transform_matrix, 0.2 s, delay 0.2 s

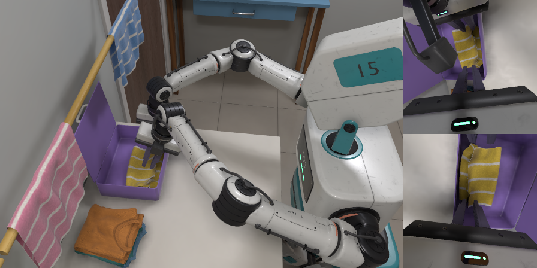R 598 -206 53, 13 3 -99, 99 -6 13, 22. L 593 -71 126, 34 -9 -94, -94 6 -34, 14. Base. Camera 383 634 1054, 4 -67 -74, -100 -6 0
right matrix: 0.055 0.990 0.131 0.598 0.998 -0.059 0.030 -0.206 0.037 0.129 -0.991 0.053; gripper: 0.022
left matrix: -0.092 -0.937 0.337 0.593 -0.994 0.065 -0.091 -0.071 0.064 -0.343 -0.937 0.126; gripper: 0.014
base: 0.000 0.000 0.000

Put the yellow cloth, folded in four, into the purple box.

right matrix: 0.056 0.992 0.114 0.599 0.998 -0.059 0.029 -0.206 0.035 0.112 -0.993 0.029
left matrix: -0.092 -0.937 0.336 0.593 -0.994 0.065 -0.092 -0.071 0.064 -0.343 -0.937 0.126
